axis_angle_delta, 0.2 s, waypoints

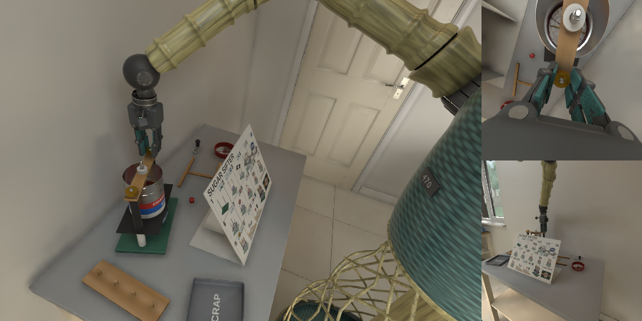R 858 -116 263, 0 1 -100, 98 17 0, 25. Base. Camera 488 408 720, 12 -78 -61, -96 -26 14

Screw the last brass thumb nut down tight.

position: 0.0 0.0 0.0; rotation: -0.19 -0.10 0.98 0.2; gripper: 4.2
base: 0.0 0.0 0.0
